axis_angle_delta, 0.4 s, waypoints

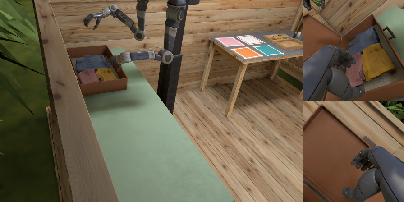R 479 -325 420, 55 4 -84, 83 9 55, 55, tips 15 12 124, 21 82 126, 4 82 125, -12 82 122, -28 84 110. L 434 27 225, 1 -32 -95, 1 95 -32, 55, tips 15 -12 124, 21 -82 125, 4 -82 125, -12 -82 121, -27 -81 111. Base. Camera 1227 1591 1165, -49 -66 -58, -83 54 9

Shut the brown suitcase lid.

right position: 10.5 -2.2 9.5; rotation: 0.10 0.19 -0.98 12.8; gripper: 5.5; thumb: 0.0 0.0 0.0; index: 0.0 0.1 0.0; middle: 0.0 0.0 0.0; ring: 0.0 0.0 0.0; little: 0.0 0.0 0.0
left position: -1.4 11.1 6.1; rotation: -0.79 -0.15 0.60 25.4; gripper: 5.6; thumb: 0.0 0.0 0.0; index: 0.0 0.0 0.0; middle: 0.0 0.0 0.0; ring: -0.1 0.0 0.0; little: -0.1 -0.3 -0.2
base: 0.0 0.0 0.0
